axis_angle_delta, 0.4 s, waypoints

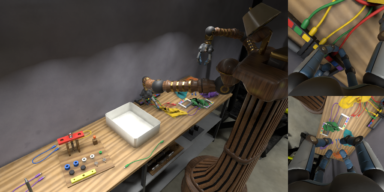R 535 -125 487, 0 0 -100, 98 -20 0, 44, tips 0 -32 178, 31 0 179, 0 31 178, -32 0 179. L 806 278 21, 2 -15 -99, -99 -17 1, 162, tips 0 147 155, 8 8 176, 0 -34 132, -13 12 179. Base. Camera -479 1331 1170, 66 -52 -54, -59 -81 5

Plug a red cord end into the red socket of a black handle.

right position: 0.1 0.0 0.0; rotation: -0.76 0.64 0.08 0.1; gripper: 4.3; thumb: 0.0 0.0 0.0; index: 0.0 0.0 0.0; middle: 0.0 0.0 0.0; ring: 0.0 0.0 0.0
left position: 1.0 0.3 0.0; rotation: 0.17 -0.96 0.21 0.8; thumb: 0.0 0.1 -0.1; index: -1.6 -0.9 -1.0; middle: 0.0 0.0 0.1; ring: 1.6 -1.2 -0.9
base: 0.0 0.1 0.0
